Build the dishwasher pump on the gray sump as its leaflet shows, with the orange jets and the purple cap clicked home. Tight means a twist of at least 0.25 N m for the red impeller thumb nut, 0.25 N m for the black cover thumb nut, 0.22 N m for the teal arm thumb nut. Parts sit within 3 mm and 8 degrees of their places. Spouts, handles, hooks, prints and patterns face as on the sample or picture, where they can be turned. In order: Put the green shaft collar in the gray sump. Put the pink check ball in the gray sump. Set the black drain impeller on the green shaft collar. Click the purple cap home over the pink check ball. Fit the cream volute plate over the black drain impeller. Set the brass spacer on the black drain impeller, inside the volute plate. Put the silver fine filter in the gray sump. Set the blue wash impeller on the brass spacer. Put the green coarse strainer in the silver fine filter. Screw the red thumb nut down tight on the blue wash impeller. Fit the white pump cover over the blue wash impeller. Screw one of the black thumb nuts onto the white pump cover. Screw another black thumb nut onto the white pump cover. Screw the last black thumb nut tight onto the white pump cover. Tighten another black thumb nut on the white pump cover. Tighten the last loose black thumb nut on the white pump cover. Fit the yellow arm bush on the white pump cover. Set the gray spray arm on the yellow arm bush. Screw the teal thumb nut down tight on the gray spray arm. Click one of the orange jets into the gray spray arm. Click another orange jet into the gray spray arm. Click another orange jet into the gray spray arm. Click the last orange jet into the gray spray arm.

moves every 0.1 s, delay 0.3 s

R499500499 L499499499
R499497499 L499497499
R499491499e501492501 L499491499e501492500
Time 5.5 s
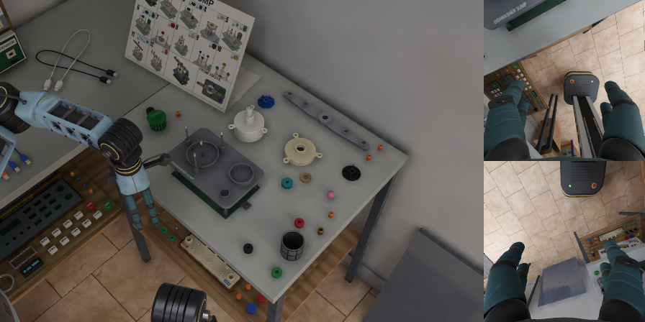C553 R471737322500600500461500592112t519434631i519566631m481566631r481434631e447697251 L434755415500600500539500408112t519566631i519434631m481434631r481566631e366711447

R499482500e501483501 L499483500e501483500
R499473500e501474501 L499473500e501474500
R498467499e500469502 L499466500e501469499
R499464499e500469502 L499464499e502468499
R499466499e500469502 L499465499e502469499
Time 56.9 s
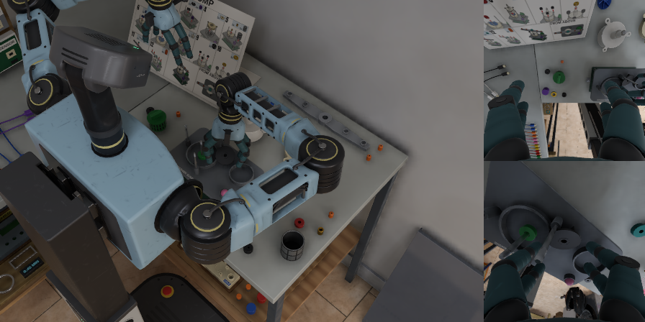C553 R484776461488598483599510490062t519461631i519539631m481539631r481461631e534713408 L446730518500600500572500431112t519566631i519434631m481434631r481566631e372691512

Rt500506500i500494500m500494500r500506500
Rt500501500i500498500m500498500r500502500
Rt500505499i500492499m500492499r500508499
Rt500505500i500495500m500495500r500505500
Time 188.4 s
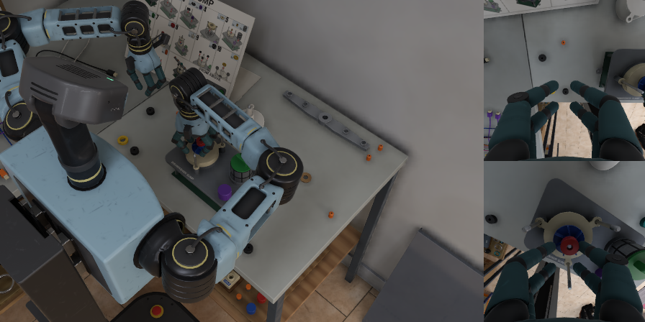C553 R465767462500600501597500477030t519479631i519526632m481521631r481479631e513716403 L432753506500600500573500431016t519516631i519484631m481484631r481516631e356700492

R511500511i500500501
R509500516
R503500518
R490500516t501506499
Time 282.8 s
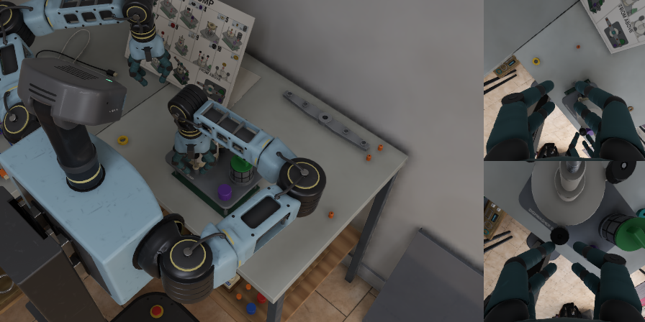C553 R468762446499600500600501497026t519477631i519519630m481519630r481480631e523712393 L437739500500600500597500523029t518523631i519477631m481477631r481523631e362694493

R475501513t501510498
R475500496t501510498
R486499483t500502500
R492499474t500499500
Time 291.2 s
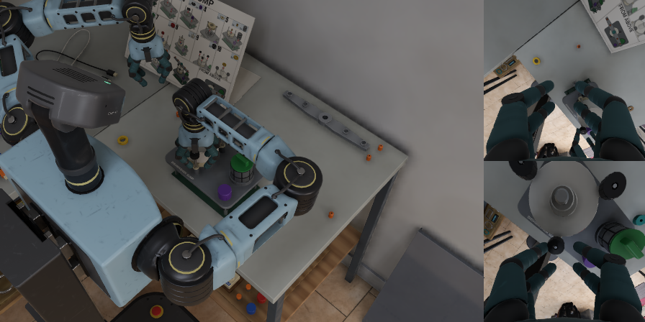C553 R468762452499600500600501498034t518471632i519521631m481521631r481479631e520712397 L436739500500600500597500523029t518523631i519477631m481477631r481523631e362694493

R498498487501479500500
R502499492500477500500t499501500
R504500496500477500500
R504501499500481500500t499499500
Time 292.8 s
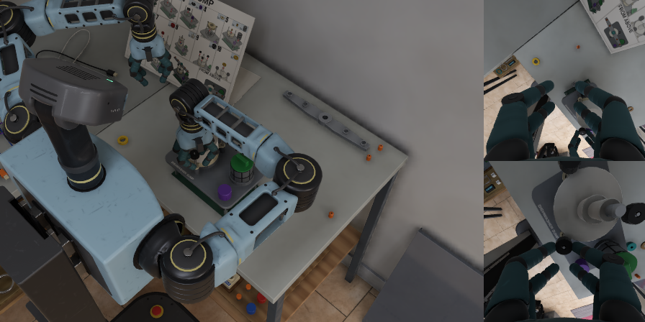C553 R466762450500600500594500535019t518482630i519517630m481512628r481488628e521712396 L437739501500600500597500523029t518523631i519477631m481477631r481523631e362694493

Rt500511496i500482493m500485493r500515493
R500500499t500523490i500465481m500469481r500531481
Rt500531483i500456468m500462469r500538469
R500499499500502500500t500529484m500467473r500533473
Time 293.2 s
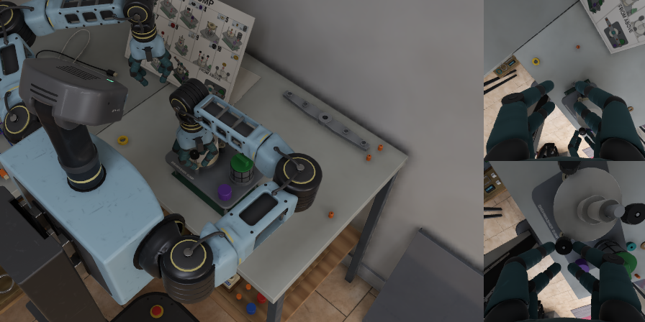C553 R466762450500600500594500535020t518481630i519518631m481510630r481490630e521712396 L437739501500600500597500523029t518523631i519477631m481477631r481523631e362694493

R499499498500508500500t500529484
R498499498500515500500
R497499498500520500500
R496499498500523500500
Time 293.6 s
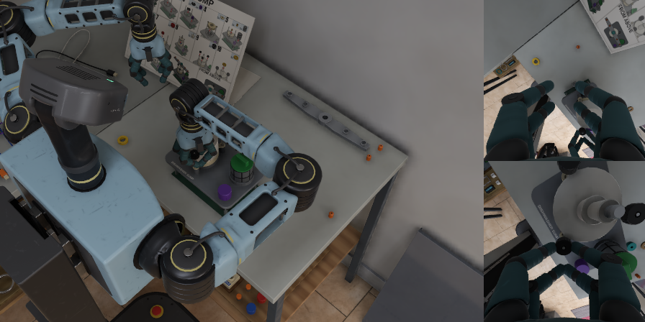C553 R466762450500600500594500533017t518483629i519516630m481504627r481495627e521712396 L437739501500600500597500523029t518523631i519477631m481477631r481523631e362694493

R496499498500524500500
R496499498500525500500
R496499499501525500500
R496499499501524500500
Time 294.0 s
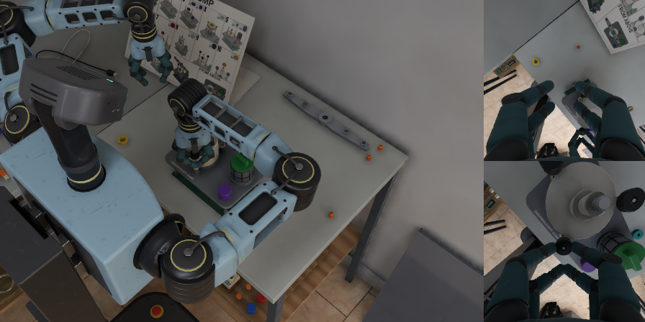C553 R465762450500600500599500510017t518483629i519516630m481504627r481495627e520712397 L437739501500600500597500523029t518523631i519477631m481477631r481523631e362694493

R496499499501524500500
R497499500500524501500
R496499500500525501500
R496499500500525500500
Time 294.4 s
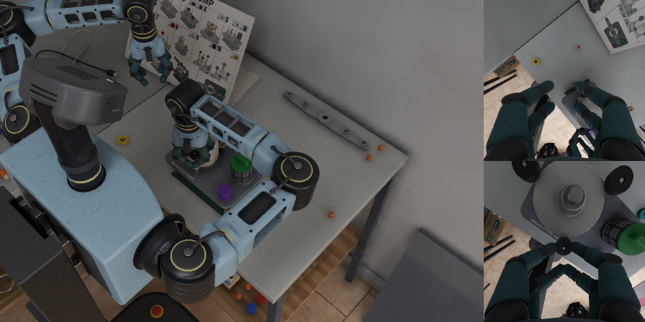C553 R464762450500600500599500484016t518483629i519516630m481504627r481495627e519712397 L437739501500600500597500523029t518523631i519477631m481477631r481523631e362694493

R497499500500525500500
R497499501500524500500
R497499501501524500500
R497499501501524500500
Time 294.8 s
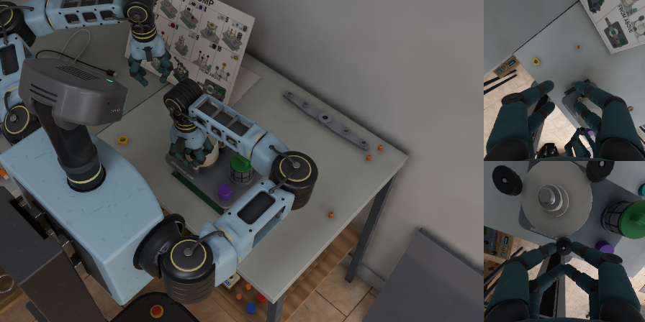C553 R463762450500600500591500458016t518483629i519516630m481504627r481495627e519712398 L437739501500600500597500523029t518523631i519477631m481477631r481523631e362694493

R497499501501525500500
R497499502500525500500
R498499502500525500500e496505503
R498499502500524500500
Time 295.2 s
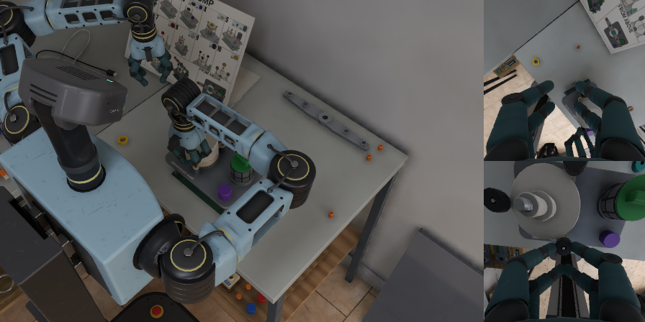C553 R462762451500600500577500436016t518483629i519516630m481504627r481495627e518712399 L437739501500600500597500523029t518523631i519477631m481477631r481523631e362694493

R498499502501524500500
R498499502501524500500
R499499502501525500500
R499499502500524500500i499457468
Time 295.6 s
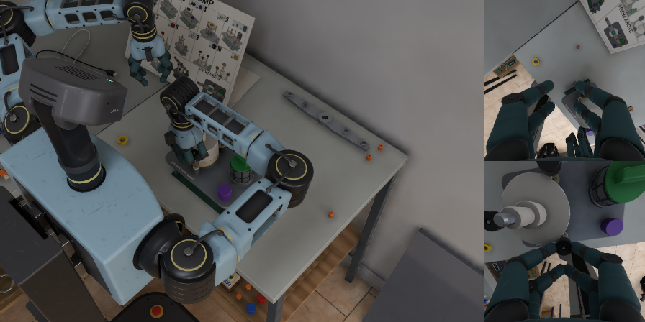C553 R461762452500600500557500418016t518483629i519516630m481504627r481495627e517714400 L437739501500600500597500523029t518523631i519477631m481477631r481523631e362694493

R499499502500518500500
hold
hold
hold
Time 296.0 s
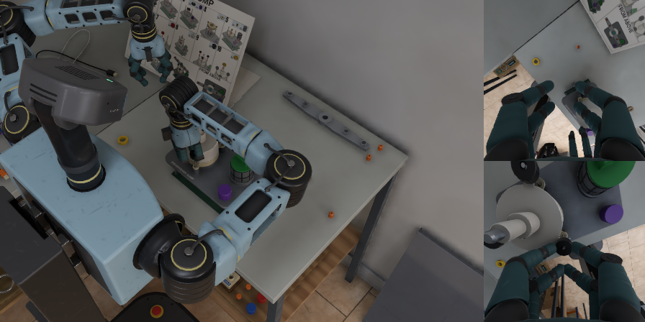C553 R460762453500600500535500406016t517483629i519516630m481504627r481495627e516714400 L437739501500600500597500523029t518523631i519477631m481477631r481523631e362694493

hold
Rt501522489i499465478m500474481r500526481
Rt500508497i500487495m500490495r500510495
Rt500499500i500501500m500501500r500499500
Rt500497500i500503500m500503500r500497500
Rt500496500i500503500m500504500r500496500
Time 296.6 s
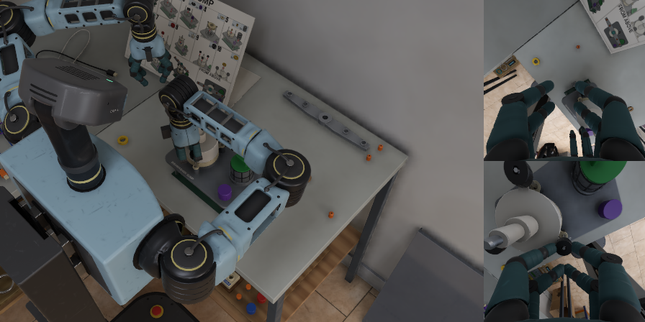C553 R460762453500600500531500405017t517483629i519516630m481505627r481495627e516714401 L437739501500600500597500523029t518523631i519477631m481477631r481523631e362694493

hold
Rt500499500
Rt500502500m500504500r500496500
R501499498500497500500t501501501i500502500m500510502r500491502
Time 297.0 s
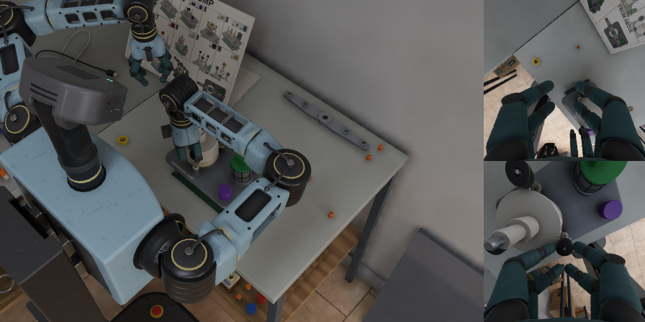C553 R461762453500600500531500405024t517479629i519520631m481508628r481491628e516714401 L437739501500600500597500523029t518523631i519477631m481477631r481523631e362694493

R502499496500485500500t501499501m500511503r500490503
R503498494500471500500t501498501m500509502r500491502
R503498493500459500500t501498501m500506502r500494502
R504498492500454500500i500501500
R505499493500452500500
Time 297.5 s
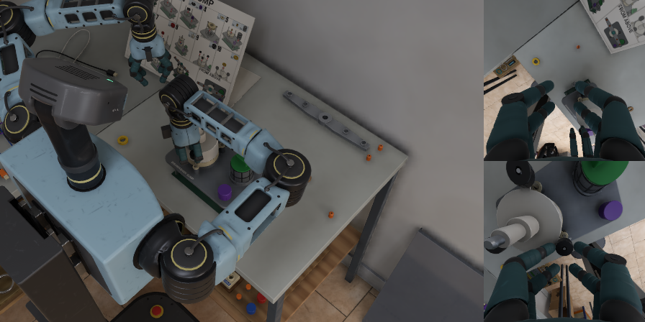C553 R461762453500600500538500408027t518479630i519522631m481518630r481482630e516714400 L437739501500600500597500523029t518523631i519477631m481477631r481523631e362694493

R506499494500451500500
R507500495500451500500m500501500
R507500495500451500500
R508500496500451500500
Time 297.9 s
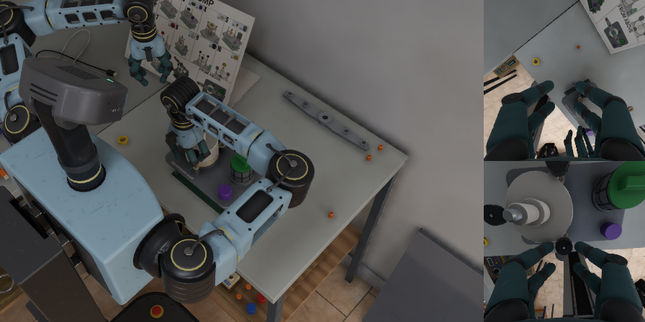C553 R462761451500600500577500437029t519477631i519523631m481522631r481478631e518713399 L437739501500600500597500523029t518523631i519477631m481477631r481523631e362694493

R508499497500451501500
R508500499500451501500
R507500500500454500500
R505501500500467500500
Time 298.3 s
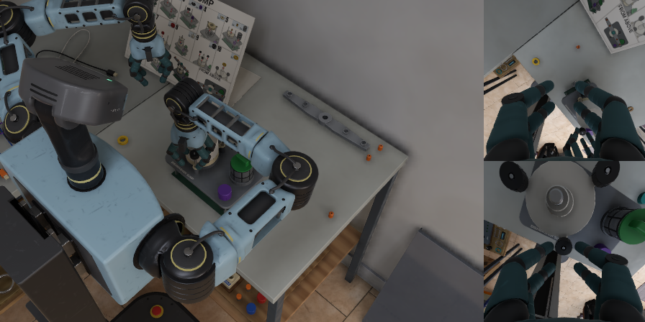C553 R464762450500600500599500486029t519477631i519523631m481523631r481478631e520712397 L437739501500600500597500523029t518523631i519477631m481477631r481523631e362694493

R503500499500481500500
hold
hold
hold
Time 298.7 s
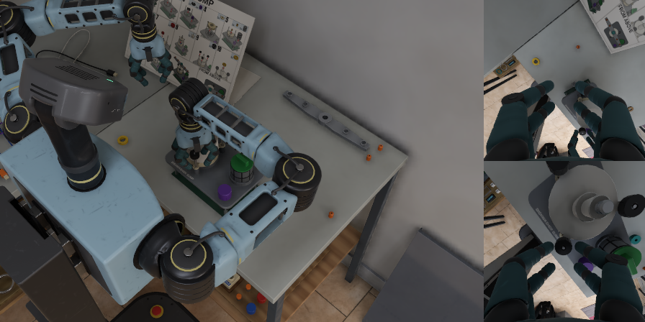C553 R466762450500600500595500531029t519477631i519523631m481523631r481478631e521712396 L437739501500600500597500523029t518523631i519477631m481477631r481523631e362694493

hold
Rt500511500i500489500m500489500r500511500
Rt500504499i500494499m500493499r500507499
Rt500514494i500479491m500478491r500522491
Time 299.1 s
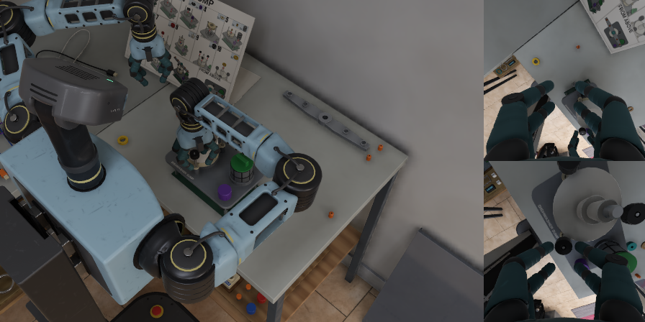C553 R467762450500600499594501535029t519477631i519523631m481523631r481478631e521712396 L437739501500600500597500523029t518523631i519477631m481477631r481523631e362694493

R500500499t500523488i500466480m500467480r500533480
Rt500530483i500459471m500463472r500537472
Rm500472478r500528478
R499499498501504500500t500530483i500458470m500470477r500530477
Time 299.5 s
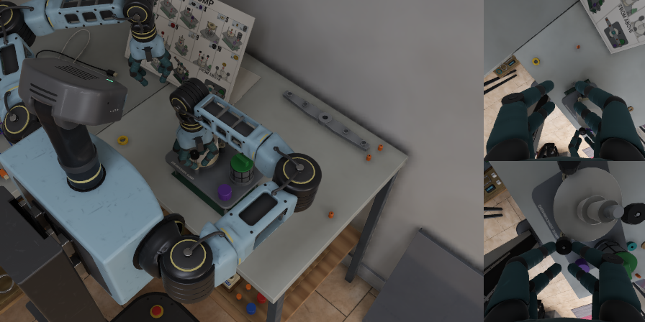C553 R466762450500600499594501535018t519482630i519516630m481506626r481495626e521712396 L437739501500600500597500523029t518523631i519477631m481477631r481523631e362694493

R498499498501512500500
R497499498501519500500
R497498498500523500500
R496498498500525500500
R496499498500525500500
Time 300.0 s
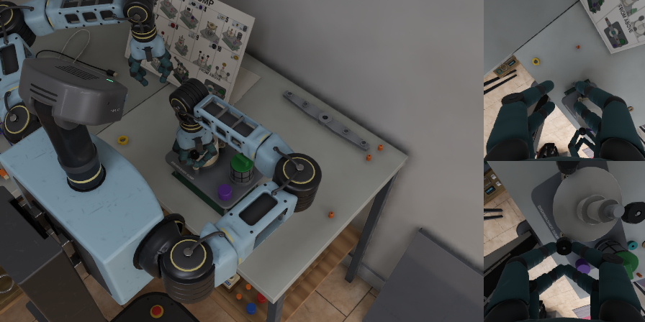C553 R466762450500600500596500529017t518483629i519516630m481505626r481496626e521712396 L437739501500600500597500523029t518523631i519477631m481477631r481523631e362694493

R497499498500523500500
R497499498500518500500
R498499499500514500500
R499499501501511500500
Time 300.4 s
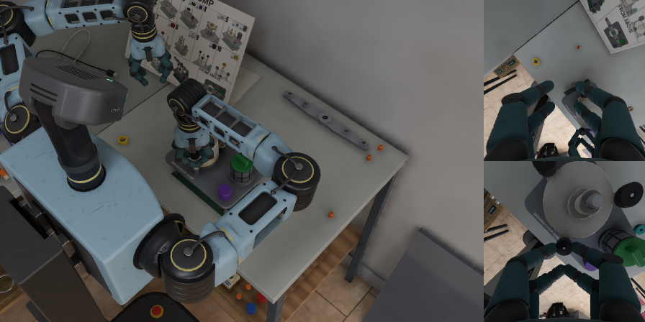C553 R465762450500600500600500503017t517483629i519516630m481505626r481496626e520712397 L437739501500600500597500523029t518523631i519477631m481477631r481523631e362694493

R499499501501510500500
R499499501501509500500
R499499501500509500500
R499499501500509501500
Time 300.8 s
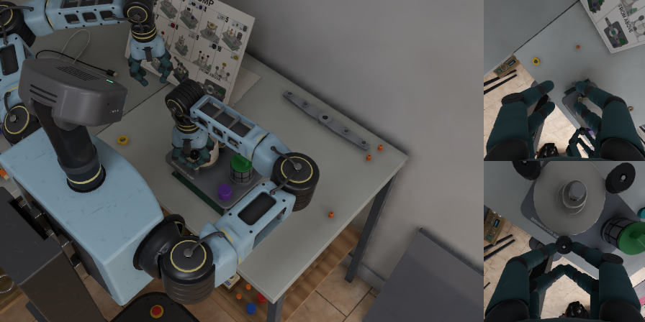C553 R464762449500600500599500488016t517484629i519516630m481505626r481496626e520712397 L437739500500600500597500523029t518523631i519477631m481477631r481523631e362694493

R499498501500509501500
R499499500501509500500
R499499500501509500500t502529484i499458469
R499499500501509500500i499458469
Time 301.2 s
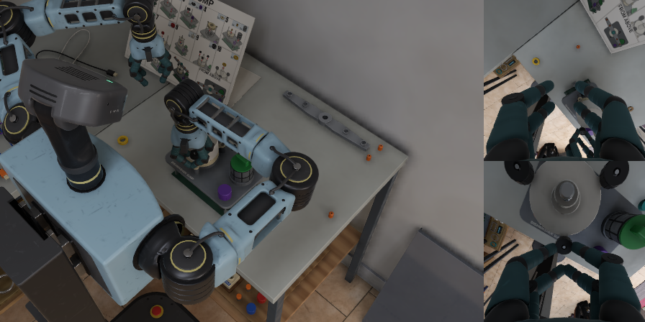C553 R464762450500600500598500480017t517483629i519516630m481505626r481496626e519712398 L437739501500600500597500523029t518523631i519477631m481477631r481523631e362694493

R499499500500512500500i499458469
R498499500500516500500i499458469
R498499500500518500500i498458469
R498499500500517500500i498458469
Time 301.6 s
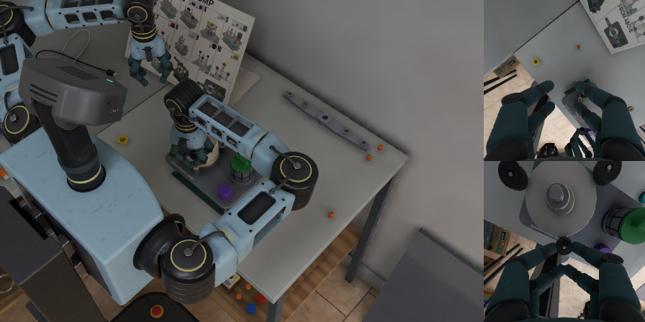C553 R463762450500600500595500470016t518483629i519516630m481505626r481496626e519712398 L437739501500600500597500523029t518523631i519477631m481477631r481523631e362694493

R499499500500513500500i498458469
R499499500501511500500i498458469
R499499500501510500500i498458469
R499499499501510500500i498458469
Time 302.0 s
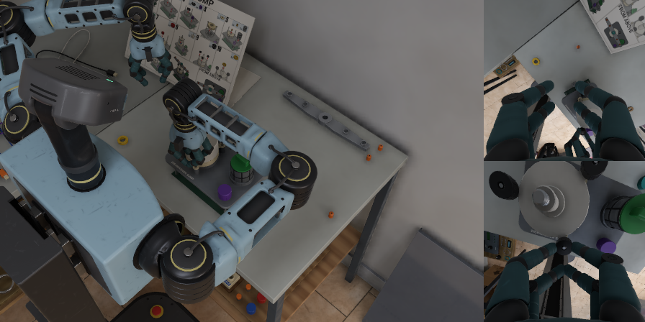C553 R463762450500600500589500454016t518483629i519516630m481505626r481496626e518712398 L437739501500600500597500523029t518523631i519477631m481477631r481523631e362694493

R499499499500510500500i498458469
R499499499500509500500i498458469
R499499500500509500500i498458469
R499499500500509500500i498458469
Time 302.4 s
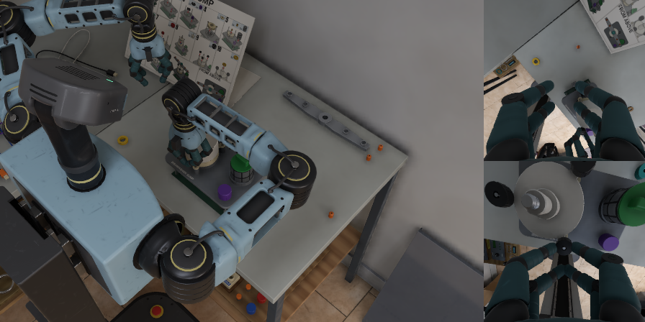C553 R462762450500600500584500445016t518483629i519516630m481505626r481496626e518713398 L437739501500600500597500523029t518523631i519477631m481477631r481523631e362694493

R499499500500510500500i498458469
R499499500500510500500i498458469
R499499500500510500500i498458469
R499499499501510500500i498458468
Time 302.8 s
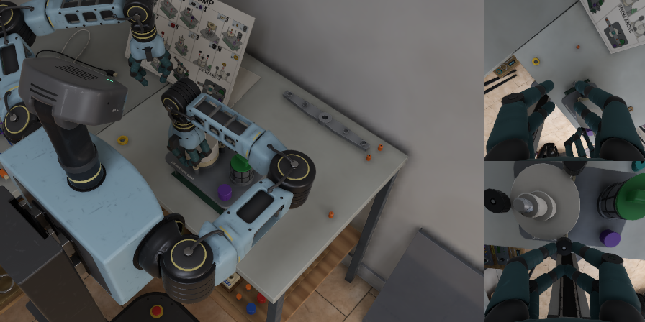C553 R462762451500600500579500438017t518483629i519516630m481505626r481496626e518713399 L437739501500600500597500523029t518523631i519477631m481477631r481523631e362694493

R499499499501510500500i498458468
R499499499501510500500i498458468
R499499500500509500500i498458469
R500499498500498500500i497458468
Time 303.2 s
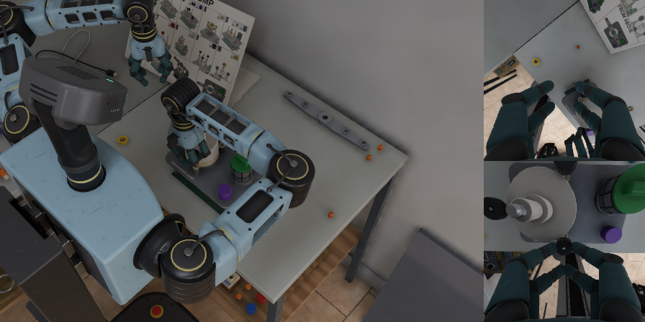C553 R462762451500600500573500431017t518483629i519516630m481505626r481496626e518713399 L437739501500600500597500523029t518523631i519477631m481477631r481523631e362694493

R500499498500496500500t501529485i497457468
Ri497457468
Ri497458468
Ri497458468
